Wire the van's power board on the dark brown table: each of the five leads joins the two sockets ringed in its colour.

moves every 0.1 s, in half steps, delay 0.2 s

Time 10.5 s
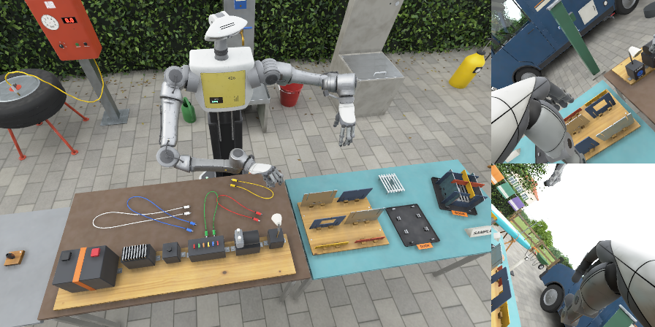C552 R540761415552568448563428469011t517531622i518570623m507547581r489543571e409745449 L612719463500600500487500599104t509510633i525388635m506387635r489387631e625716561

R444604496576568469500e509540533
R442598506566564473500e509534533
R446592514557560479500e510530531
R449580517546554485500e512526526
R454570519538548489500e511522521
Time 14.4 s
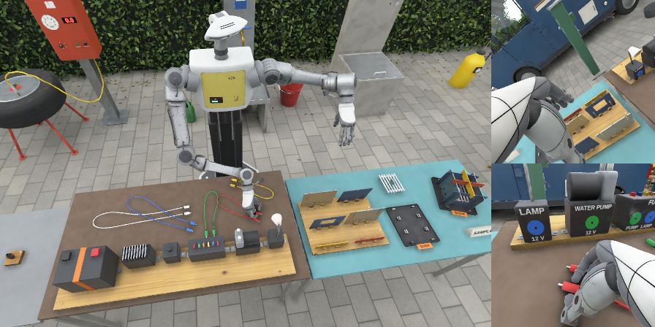C552 R522829416550584478461499408011t517531622i518570623m507547581r489543571e423767471 L612719463500600500487500599104t509510633i525388635m506387635r489387631e625716561

hold
R497504503t500501500i500498500
R497510501t501504501i501495500
hold
R497510501i500495500 L497498501
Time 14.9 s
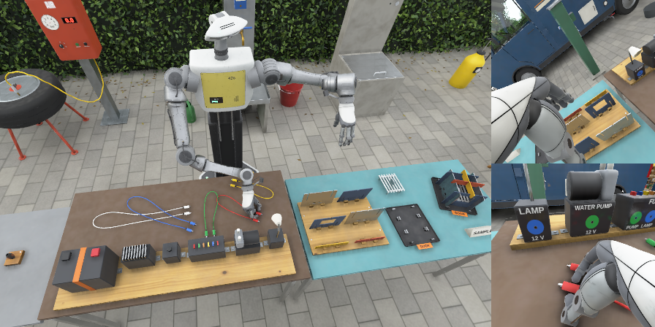C552 R522829416550584478461499408011t517531622i518570624m507547580r489543571e423767471 L612719463500600500487500599104t509510633i525388635m506387635r489387631e625716561

Rt501504500i500495500
hold
Rt500504501i500496501
Rt500505499i501495498m500500499r500500499
R497500501t501517494i503484491m500500497r500500497
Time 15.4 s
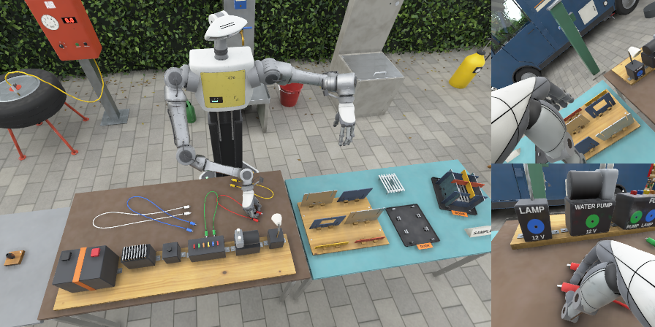C552 R522829416550584479461500408003t517536621i519563623m507547580r489543571e423768471 L612719463500600500487500599104t509510633i525388635m506387635r489387631e625716561

R496490500t503528487i506475482m500500496
R492468499t503530485i506473480r500500497
R485448499500502500500t502526488i505476485m500500497r500500497e481486482
R463436495500506500500t502520492i504481490m500500497r500500497e467484479
R444430490500512500500t501516494i503484492m500500497r500501497e453486482
